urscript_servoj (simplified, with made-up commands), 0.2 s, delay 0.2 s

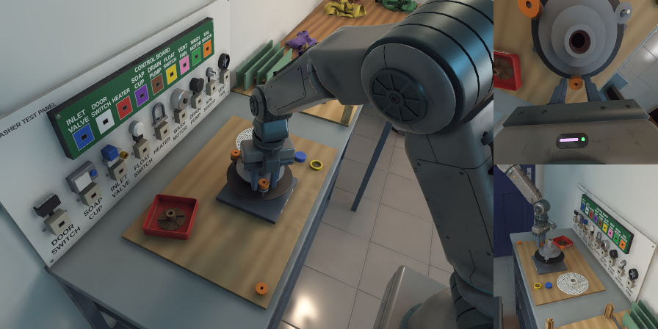R joints -16 30 -40 111 26 48 8, 505 -128 961, 0 0 -100, -73 -69 0, 35. Torso joints 531. Base. Camera 275 358 1527, 36 -63 -69, -85 -53 4
servoj([-0.2736, 0.5261, -0.7002, 1.9454, 0.4530, 0.8319, 0.1412])
rq_move(175)
set_torso([0.531])
set_base([0.000, 0.000, 0.0000])

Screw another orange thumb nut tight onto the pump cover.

servoj([-0.0925, 0.4678, -0.4654, 1.9460, 0.2940, 0.7898, -0.7089])
set_base([0.000, 0.000, 0.0002])
